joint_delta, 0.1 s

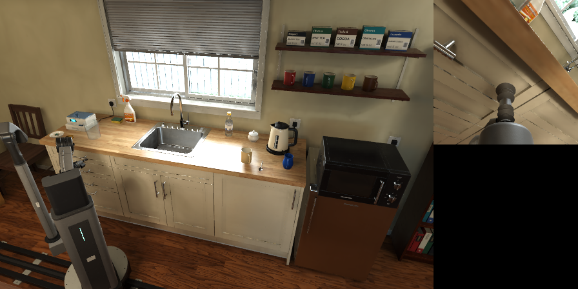R joints 17 40 16 119 50 -80 98, 579 -177 80, 59 -81 -5, -40 -35 85, 40. Torso joints 334. Base. Camera -1536 -56 1288, 72 -47 -51, -55 -84 -1

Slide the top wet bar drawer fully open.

R500565471449435500489500 T501
